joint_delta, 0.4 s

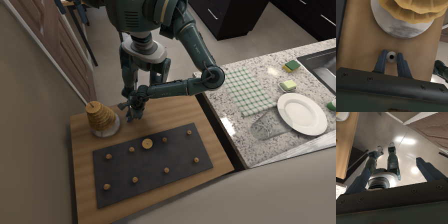R joints -15 134 55 138 -39 78 -110, 234 -169 364, 0 0 -100, 0 -100 0, 110. L joints 61 59 -97 117 46 -45 -150, 408 176 19, 34 -30 -89, -68 -73 -1, 24. Torso joints 491. Base. Camera 647 490 758, -45 -17 -88, -47 88 7

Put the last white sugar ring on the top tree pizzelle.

R501499500501500500500500 L526514509530529474494496 B500500500
